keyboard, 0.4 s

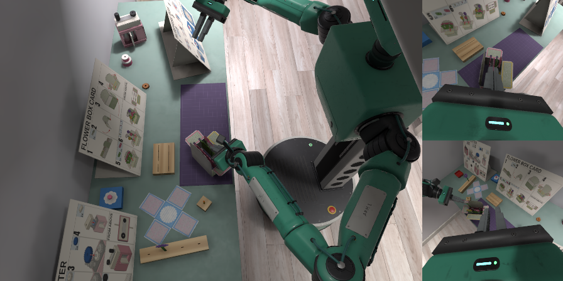R -60 739 769, -46 62 -63, -81 0 59, 13. L -10 979 467, -51 66 56, 74 0 67, 0. Base. Camera 1989, -2 89 45, 100 2 0

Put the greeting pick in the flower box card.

L> a2 f9 w1 l1
